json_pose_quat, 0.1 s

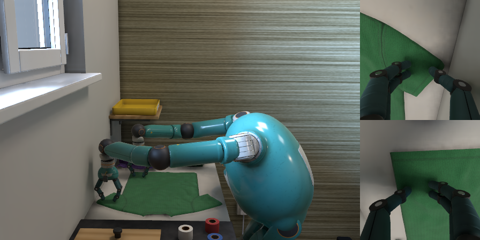R 612 -68 27, 0 0 -100, -98 -21 0, 34, tips 0 -26 146, 12 25 146, -12 25 146. L 648 245 28, 0 -1 -100, 98 20 0, 35, tips 0 26 145, 12 -26 147, -12 -26 147. Base. Camera 38 1616 702, 20 -96 -21, -98 -21 1
{"right": {"position": [0.612, -0.068, 0.027], "rotation": [0.001, -0.778, 0.628, 0.000], "gripper": 0.034, "thumb": [0.000, -0.026, 0.146], "index": [0.012, 0.025, 0.146], "middle": [-0.012, 0.025, 0.146]}, "left": {"position": [0.648, 0.245, 0.028], "rotation": [0.004, 0.632, 0.775, -0.003], "gripper": 0.035, "thumb": [0.000, 0.026, 0.145], "index": [0.012, -0.026, 0.147], "middle": [-0.012, -0.026, 0.147]}, "base": [0.000, 0.000, 0.000]}

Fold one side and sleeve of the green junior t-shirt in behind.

{"right": {"position": [0.624, -0.078, 0.026], "thumb": [0.000, -0.025, 0.146]}, "left": {"position": [0.647, 0.245, 0.029], "thumb": [0.000, 0.027, 0.145]}}
